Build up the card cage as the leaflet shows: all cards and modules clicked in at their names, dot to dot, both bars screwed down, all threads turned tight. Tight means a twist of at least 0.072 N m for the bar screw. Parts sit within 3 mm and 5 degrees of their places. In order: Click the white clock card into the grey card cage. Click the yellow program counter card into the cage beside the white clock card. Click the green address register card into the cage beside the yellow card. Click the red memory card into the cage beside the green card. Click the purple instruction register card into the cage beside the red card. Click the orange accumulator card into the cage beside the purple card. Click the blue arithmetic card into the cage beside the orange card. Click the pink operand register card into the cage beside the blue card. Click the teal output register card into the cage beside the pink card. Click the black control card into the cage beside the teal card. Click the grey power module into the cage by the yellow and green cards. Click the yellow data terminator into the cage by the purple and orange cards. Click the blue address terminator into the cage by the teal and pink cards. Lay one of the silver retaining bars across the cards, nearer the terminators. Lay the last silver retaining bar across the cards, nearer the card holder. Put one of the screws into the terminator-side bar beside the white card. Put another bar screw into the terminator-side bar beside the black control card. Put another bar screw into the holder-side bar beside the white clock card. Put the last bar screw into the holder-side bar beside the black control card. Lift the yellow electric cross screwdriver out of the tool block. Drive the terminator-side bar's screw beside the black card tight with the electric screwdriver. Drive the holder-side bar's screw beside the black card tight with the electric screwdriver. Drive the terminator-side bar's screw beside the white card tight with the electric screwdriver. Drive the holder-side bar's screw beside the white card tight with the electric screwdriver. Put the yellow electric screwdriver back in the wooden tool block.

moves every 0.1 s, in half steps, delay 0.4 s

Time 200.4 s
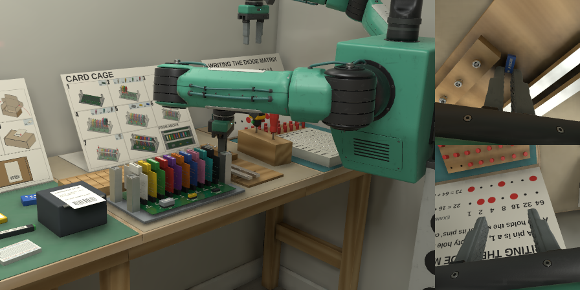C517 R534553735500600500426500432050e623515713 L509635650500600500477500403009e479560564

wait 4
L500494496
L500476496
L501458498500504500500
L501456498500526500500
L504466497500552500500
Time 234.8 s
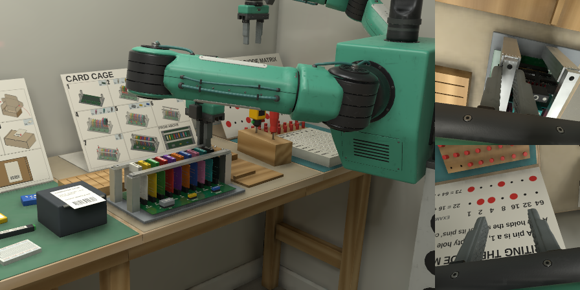C517 R534553735500600500426500432050e623515713 L495613613501600500570499428015e470546525

hold
hold
L503498499500500500500
L501500498500498500510
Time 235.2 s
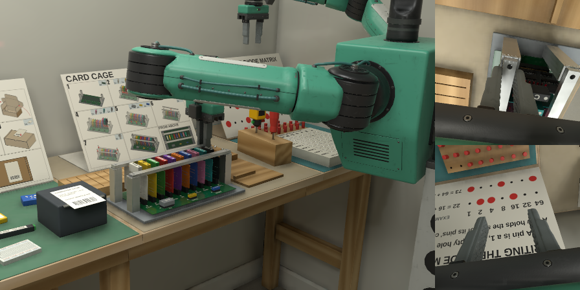C517 R534553735500600500426500432050e623515713 L495613614501600500567499426015e470546525

L501500498500498500509
hold
hold
hold
L501498498
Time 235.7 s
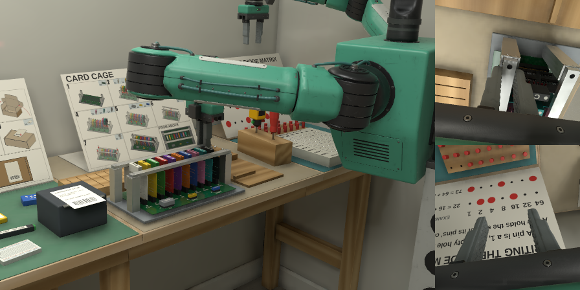C517 R534552735500600500426500432050e623515713 L495613614502600500567499426021e470546525

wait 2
L501494498500502500500
L504480502502510501500
L508466511502520501496
L519472537500538500500
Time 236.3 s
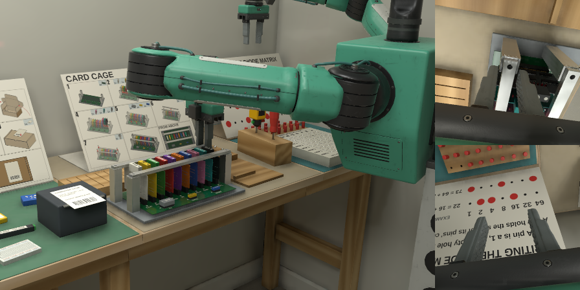C517 R534553735500600500426500432050e623515713 L495613614502600500567499426024e470546525

L531486566500554500500
L542496589500566500500e515500602
L548498599501570503500e522502610
L549498602502572501500e530502612
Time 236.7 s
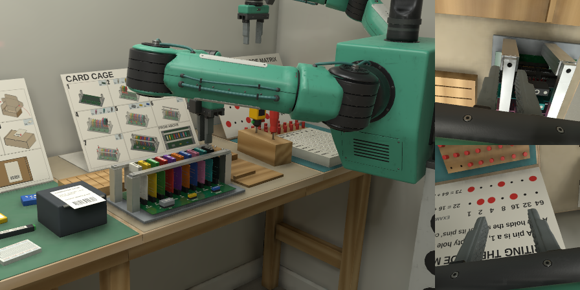C517 R534552735500600500426500432050e623515713 L497608617501600500555499417020e470544529

L549500597502574501500
L546510594502578501500
L543528587502584501500
L530556565502584501500
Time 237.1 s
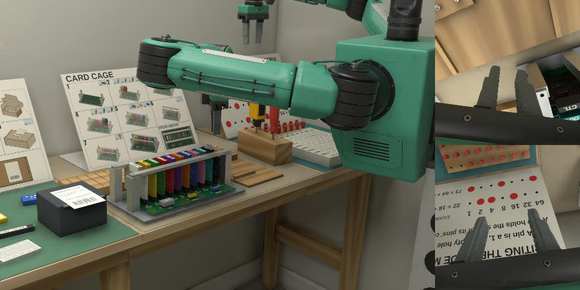C517 R534553735500600500426500432050e623514713 L505608635501600499515499401020e473544545

L519576541502580501500
L508572515502560501500
L503554504502538501500
L500528496502518501500
